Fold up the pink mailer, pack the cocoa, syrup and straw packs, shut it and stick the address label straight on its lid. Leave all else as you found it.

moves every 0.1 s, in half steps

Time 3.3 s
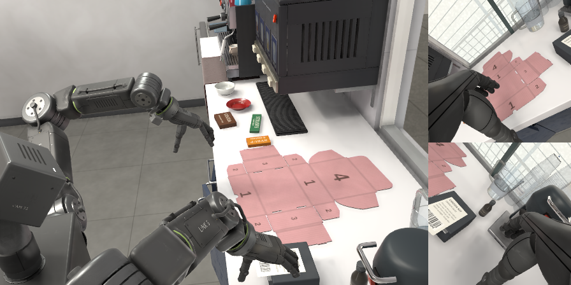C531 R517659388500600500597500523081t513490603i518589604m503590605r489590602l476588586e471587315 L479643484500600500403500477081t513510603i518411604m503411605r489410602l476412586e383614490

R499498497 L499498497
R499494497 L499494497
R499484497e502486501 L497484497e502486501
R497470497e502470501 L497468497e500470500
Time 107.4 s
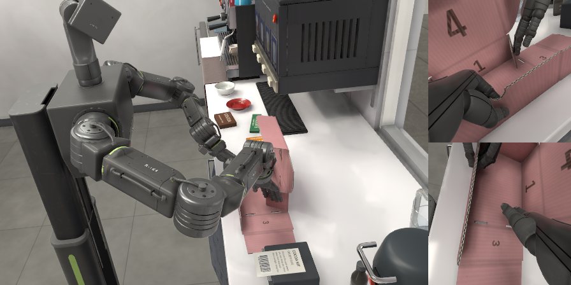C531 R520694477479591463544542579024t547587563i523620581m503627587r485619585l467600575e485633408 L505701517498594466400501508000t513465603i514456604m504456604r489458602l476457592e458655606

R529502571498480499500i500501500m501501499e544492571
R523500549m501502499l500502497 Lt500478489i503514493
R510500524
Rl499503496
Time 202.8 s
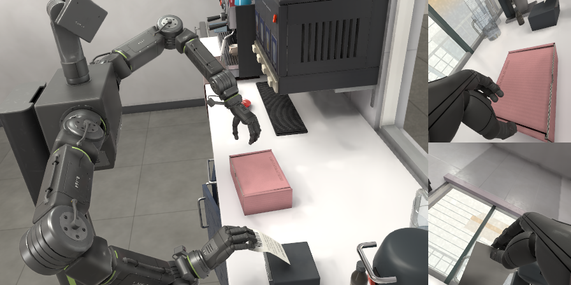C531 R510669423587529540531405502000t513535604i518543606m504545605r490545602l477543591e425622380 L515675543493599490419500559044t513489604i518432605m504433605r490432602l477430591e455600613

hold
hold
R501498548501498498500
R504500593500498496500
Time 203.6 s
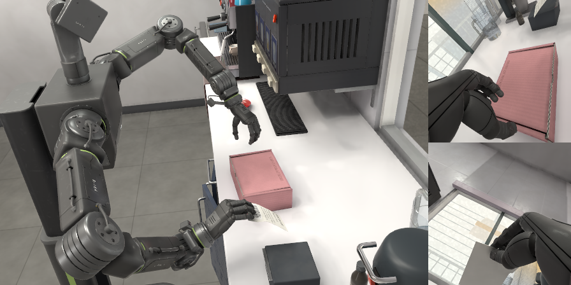C531 R512669451587525542527404502000t513535604i518542606m504545605r490545602l477543591e437630384 L515675543493599490419500559044t513489604i518432605m504433605r490432602l477430591e455600613

R502500633501496494500
R502502633501496494500e560574547
R502500633500496496500e545586554
R503502632500496496500t502509497m500497498r500499500e533598562
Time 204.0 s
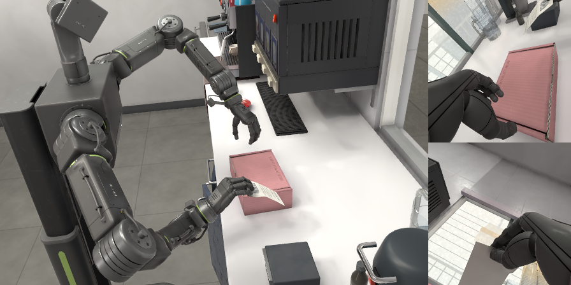C531 R513670475587522544524403502000t513535604i518542606m504545605r490545602l477543591e448643392 L515675543493599490419500559044t513489604i518432605m504433605r490432602l477430591e455600613

R501500631501496494500t502511496i499491497m500496498e533596571
R504502630502496494500t502512495
R503502632502496494500i498490496r500499499e538582590
R503502632501496494500e533578597
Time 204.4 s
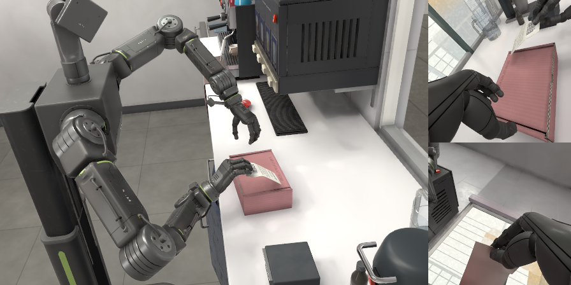C531 R514670498587519546520402502000t513535604i518542606m504545605r490544601l477543591e455659406 L515675543493599490419500559044t513489604i518432605m504433605r490432602l477430591e455600613

R502504629500496496500m500496498
R504508619500496496500
R502526588
R500542552499498497500
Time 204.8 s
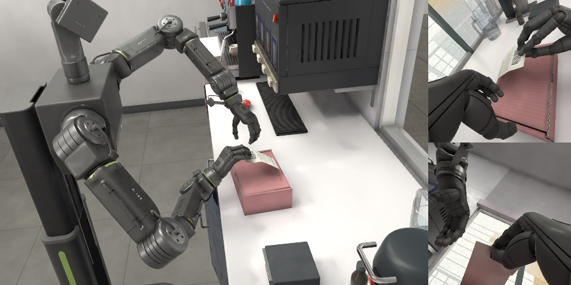C531 R515673518587516547518402502000t513535603i517543606m504544605r490544601l477543591e460671423 L515675544493599490419500559044t513489604i518432605m504433605r490432602l477430591e455600613

R498536521
R496520505t502509497i500491497m500497499r500501501
R496514498500498504500t502507498i500492497m500498499
R496518498499498508500
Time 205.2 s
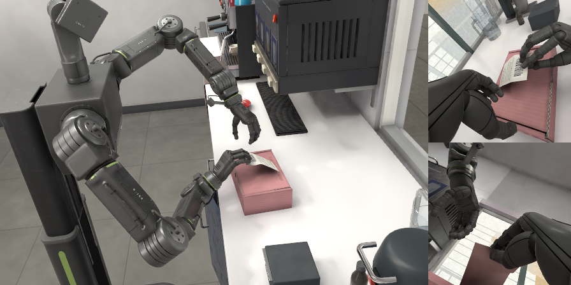C531 R514678519586517548518402502000t513534604i518541605m503544605r490545602l477543591e459673426 L515675544493599490419500559044t513489604i518432605m504433605r490432602l477430591e455600613

R494524498498500510500t501509497i499494498r500499500
R494526498497500512500 L502500494
R493526497497500518500e497500497 L524508469e529524478
R493522497496500524500e497496492 L547518440e554534449
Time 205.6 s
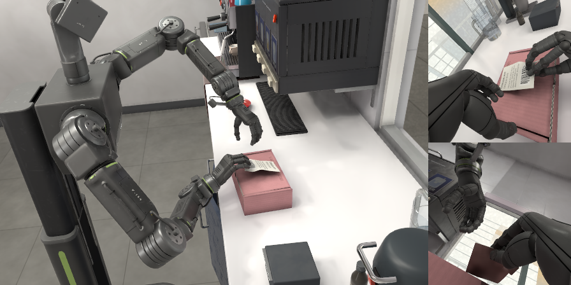C531 R513683519584526547527404504000t513534604i518542605m503545605r490544602l477543591e458674426 L517676541493599490419500559044t513489604i518432605m504433605r490432602l477430591e456601612

R493522497495500533500e496496490 L562528420
R493522497495500537500e494498489 L564532412
R493522497494500539500e497496488 L551540406
R490520498495500537500 L534546410
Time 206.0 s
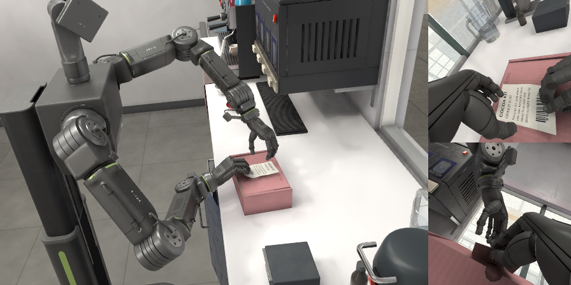C531 R512688519576545546548412507000t513534604i517542605m503544605r490544602l477543591e457673424 L528682525492599490419499559044t513489604i518432605m504433605r490432602l477430591e468607598

R492514499495500526500 L514544436
L501538466
R497500501 L497532488
L496528498
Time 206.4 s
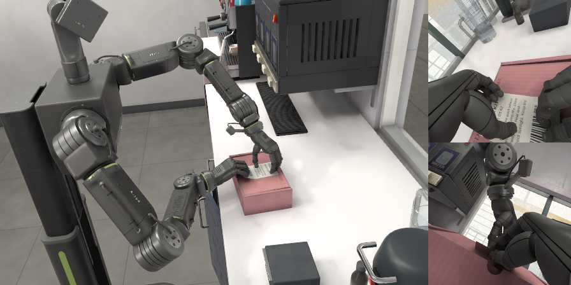C531 R512689518572553545555417508000t512533604i517542605m503544605r489545602l477543592e457672423 L529689519493599490419500559044t513489604i518432605m504433605r490432602l477430591e473612591

L496518500
Rt503510496i500495498r500498499
Rt503512496i500494498
Rt503514495i499493497 Lm499498502r499500500
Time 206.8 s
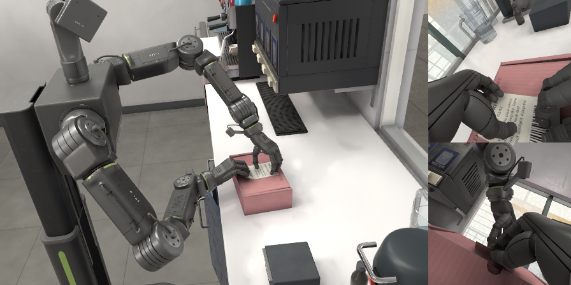C531 R512689518572552545555417508000t513533604i518542605m503544605r489544602l477543592e457672423 L529689519494599490419501559043t513489604i518432605m504434603r490432602l477430591e473613590

Rm500498499 Lm499498503
Rt502511496i499494498 Lr499500501
R499496502t501503499i500498499m500499500r500499500 Lm499497503
R499494502501500503500t500499500i501500500m500501500r500501500l500501500
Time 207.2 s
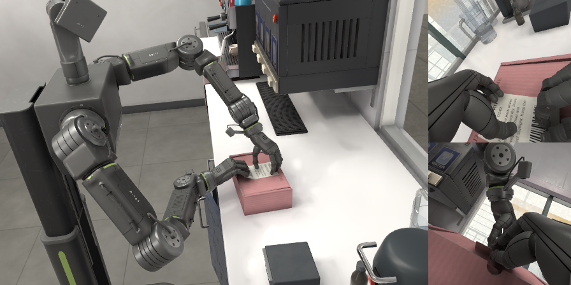C531 R512689518572553545555417508000t512533604i518542605m503544605r489545602l477543592e457672423 L529689518494599489419502559043t513489604i518432605m503434604r489432602l477430591e473613590

R501492503t500498500i501501500 Lm500496503r501500500
R502492501t500498500i500503501m500503500r500503500l500503500
R502492501499500502500t501498500i500504501m500503500r500503500l500503500
R502494501t501495500i500509501m500506500r500506500l500507500 Lm499495503
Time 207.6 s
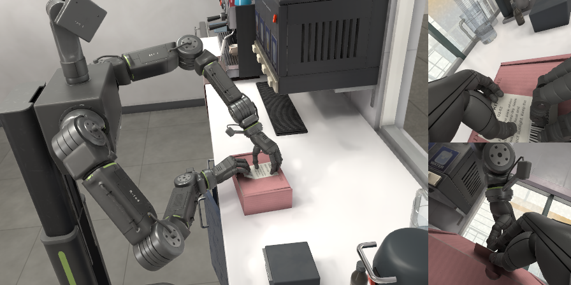C531 R512688519571554545557418508003t512530605i518543606m503547605r489548602l477546592e457672423 L529689519494599489419502559044t513489604i518432605m504434604r490432602l477430591e473613590

R502492501499500502500t501488500i500515501m500511501r500509500l499511500
R502492501499500502500t502485499i500516500m500511501r500509500l500510500
R502492501t502487499r500508500l500508500 Lm499494504
R500494500499500502500t502490499m500503500l500506500
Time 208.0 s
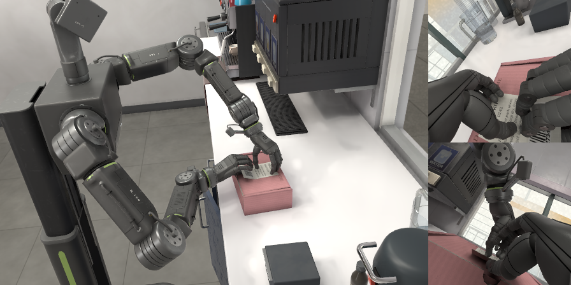C531 R513687519571554545557418508028t512518604i518558606m503558606r489558602l477558592e458671423 L529689519494599489419502559043t513489604i518432605m503434605r490432602l477430591e473613591

Ri500501499l500504500
Rt502493500 Lm499493503
Lm499492503
Rt502495501
R497500501t502496501
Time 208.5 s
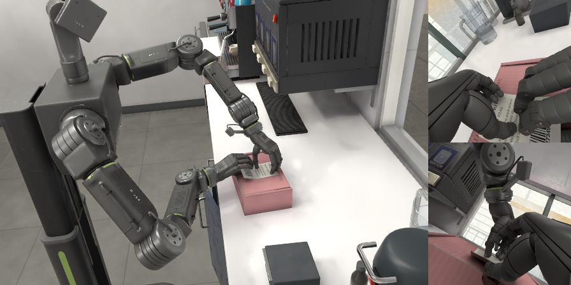C531 R513686519571555545557419509031t512515603i518558605m503559606r489559602l477561592e458671423 L529689519495599489419502559043t513489604i518432605m503434605r490432602l477430591e473612591

R496500500 Lm500492502
R490500498t502498501 Lm500491502
R484500497t501499501
R477498497
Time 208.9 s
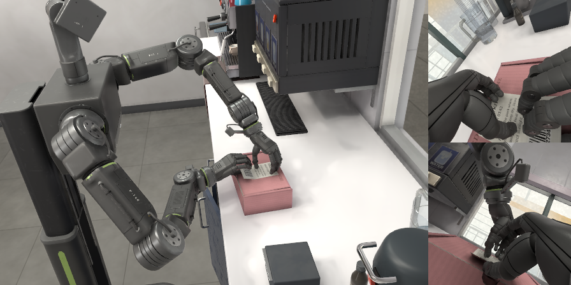C531 R511686519571555545558419509031t515515604i518558605m503559606r489559602l477561592e458671422 L529689519495599489419502559044t513489604i518432605m504433605r490432602l477430591e473613591

R474498495t499500500
R474498495t499501500
R474496495
R473496497t500501500
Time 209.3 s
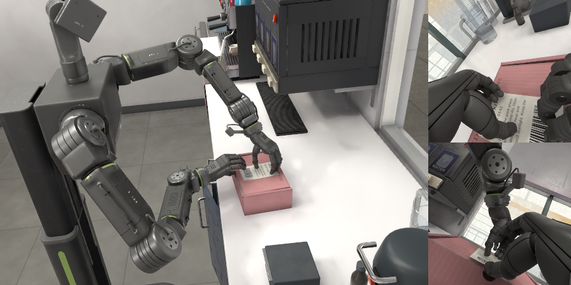C531 R507686518571555545558419509030t513516605i518558605m503559606r489559602l477561592e456672421 L529689519495599489419502559044t513489604i518432605m504433605r490432602l477430591e473613591

R476496496t500502500 Lm499491503
R484498497t500504500
hold
hold
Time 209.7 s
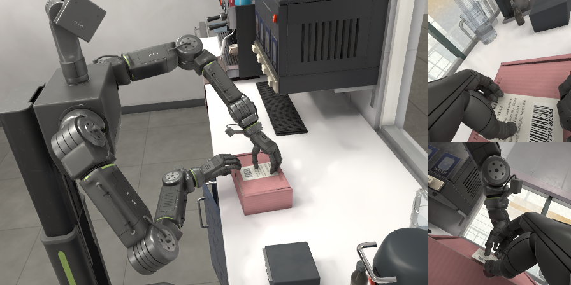C531 R503685517571555545558419509027t513519605i518558605m503559606r489559602l477561592e454673420 L529689519495599489419502559044t513489604i518432605m503433605r490432602l477430591e473613591

hold
hold
Lm499490502
hold
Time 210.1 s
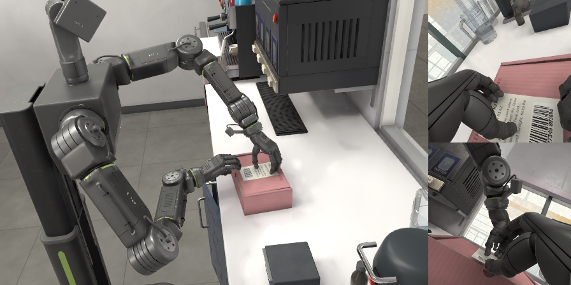C531 R503685517571555545558419509026t513520605i518558605m503559606r489559602l477561592e454673420 L529689519495599489419502559044t513489604i518432605m503433605r490432602l477430591e473613591

hold
hold
R500490463 L479494498
R503478427t499497500i500503500m500503500r500503500l500503500 L464480493
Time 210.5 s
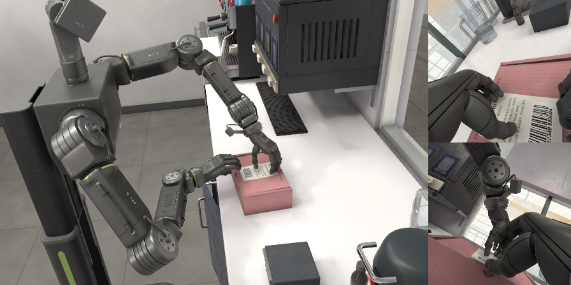C531 R503685516571555545558419509026t513520605i518558605m503559606r489559602l477561592e454672419 L528689519494599489419501559045t513489604i518432605m503430605r490432602l477430591e472612591

R504470399t499492500i500509500m500508500r500508500l500508500e481436407 L456484490m500493502e494478508
R504468393t499487500i500514500m500513500r500513500l500513500 L459500489m501504500
R510468395t500485500i500515500m500514500r500514500l500514499 L470518494m501508498
R520468398500500500500 L481528498m501508498
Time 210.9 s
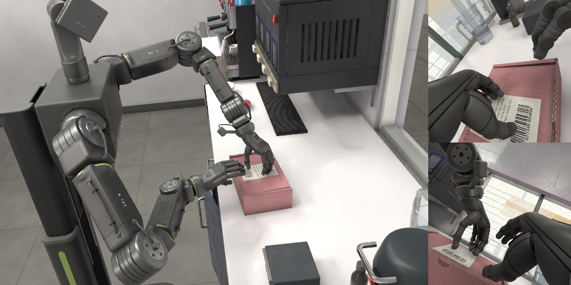C531 R505679497570555545558419509051t512508605i518572605m503571606r489572602l477575592e450660403 L522689517493599490419500559046t513489604i518432605m503428607r490432602l477430591e472610593

R527470401 L493522501
R530470400i500501500 L493514501m500504500
R528470399m500501500 L479494498m500505501
R525472404 L467478495m500506501
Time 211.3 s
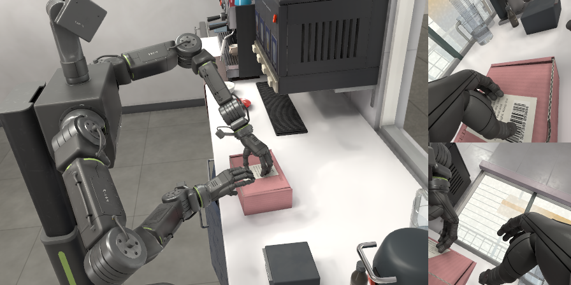C531 R510674479570555545558419509062t513502605i518576605m503576606r489576602l477578591e443645390 L521689517494599490419501559046t513489604i518432605m503430605r490432602l477430591e471612593

R517480435 L466484494m500505501
L473500497m500501500
R499496493 L483520499m500498500
L491528501
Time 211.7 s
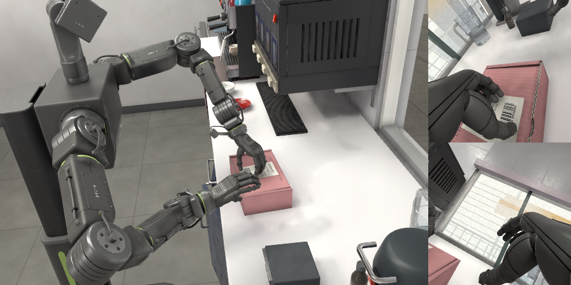C531 R512672471570555545558419509062t513502605i518576605m503576606r489576602l477578591e439638386 L516689516493599490419500559044t513489604i518432605m503434605r490432602l477430591e471612595

L496522500
L495514502
L493508501
L488498503m500498502r499500500e500488500
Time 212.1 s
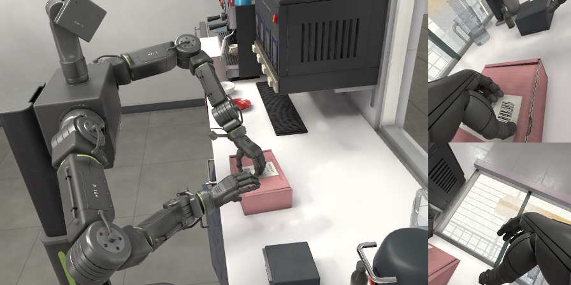C531 R512672471570555545558419509062t513502605i518576605m503576606r489576602l477578591e439638386 L516690516494599490419501559043t513488604i518432605m503433604r490432602l477430591e471613595

L481466514t500501500
L477432529t500503500i500497500m501496502r500497500l500497500
L471424557t500509500i500492500m500492500r500492500l500492499
L467436584i500492500r500492500
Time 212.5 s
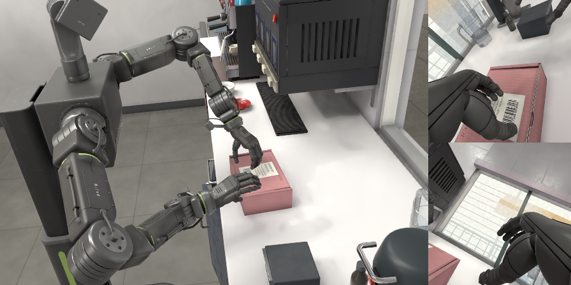C531 R512672471570555545558419509062t513502605i518576605m503576606r489576602l477578591e439638386 L513681520493599490419500559051t513492604i518429606m504428606r489428602l477426591e467606600

L464456606
L464468615
L463474619e410502588
L463476613e407506580
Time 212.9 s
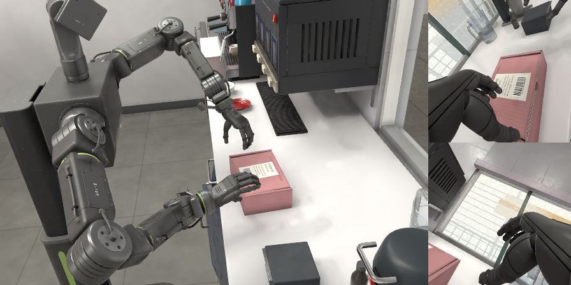C531 R512672471570555545558419509062t513502605i518576605m503576606r489576602l477578591e439638386 L507674540493599490419501559061t513498604i518424605m503423606r489423602l477422590e453602616

L472484577
R497498501 L485490539
hold
hold
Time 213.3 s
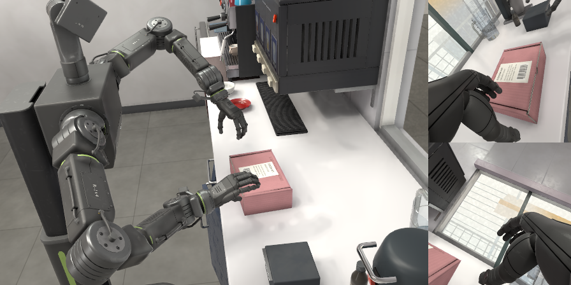C531 R512672471570555545558419509062t513502605i518576605m503576606r489576602l477578591e439638386 L504672550493599490419500559062t513498604i518424605m503423606r489423602l477422590e445603623

hold
hold
L496498500
R495498502
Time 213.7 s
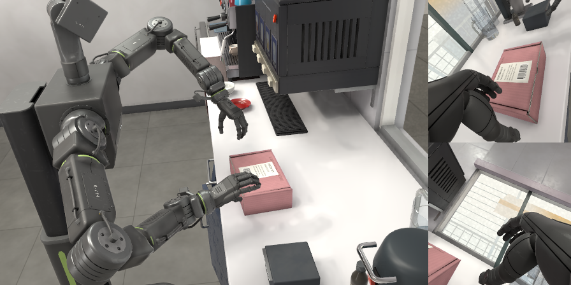C531 R512672471570555545558419509062t513502605i518576605m503576606r489576602l477578591e439638386 L504672549493599490419500559062t513498604i518424605m503423606r489423602l477422590e445603623

R495498502
R496498500
hold
hold
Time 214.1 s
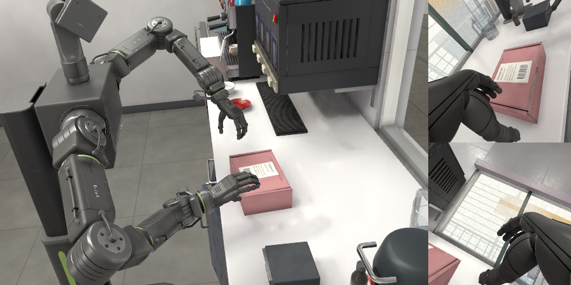C531 R512672471570555545558419509062t513502605i518576605m503576606r489576602l477578591e439638386 L504672549493599490419500559062t513498604i518424605m503423606r489423602l477422590e445603623

hold
hold
hold
hold
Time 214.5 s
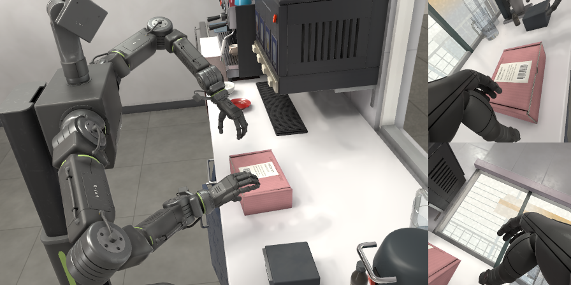C531 R512672471570555545558419509062t513502605i518576605m503576606r489576602l477578591e439638386 L504672549493599490419500559062t513498604i518424605m503423606r489423602l477422590e445603623

hold
hold
hold
hold
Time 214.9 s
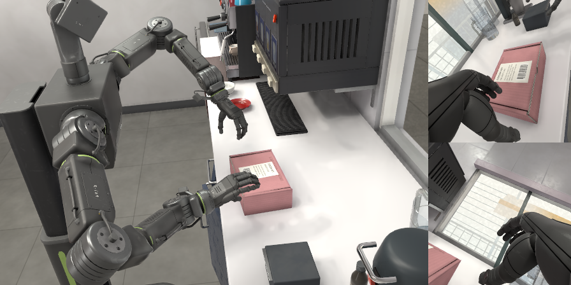C531 R512672471570555545558419509062t513502605i518576605m503576606r489576602l477578591e439638386 L504672549493599490419500559062t513498604i518424605m503423606r489423602l477422590e445603623

done
